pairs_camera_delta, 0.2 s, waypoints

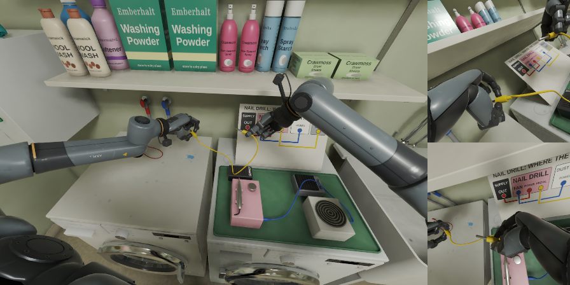R 127 -28 557, -77 58 26, 31 -2 95, 0, tips 22 40 124, 25 64 123, 6 44 75, -13 41 67. L -83 -39 665, 41 44 80, -49 85 -21, 2, tips 17 -32 107, 25 -56 109, 6 -45 63, -14 -43 56. Base. Camera 629, 0 -75 -66

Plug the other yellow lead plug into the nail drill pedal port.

R: position x=+50 y=+3 z=-15 rotation rx=+3.3 ry=+0.5 rz=-2.9 thumb thumb_x=+3 thumb_y=+17 thumb_z=-7 index index_x=-1 index_y=-13 index_z=-4 middle middle_x=+0 middle_y=+0 middle_z=-1 ring ring_x=+0 ring_y=+0 ring_z=-1 | L: position x=+43 y=-11 z=-31 rotation rx=+1.7 ry=+1.6 rz=-1.5 grip=-2 thumb thumb_x=+2 thumb_y=-6 thumb_z=-3 index index_x=+0 index_y=+5 index_z=-3 middle middle_x=+0 middle_y=+0 middle_z=+0 ring ring_x=+0 ring_y=+0 ring_z=+0 | base forward=+0 left=+0 turn_left=+0.0
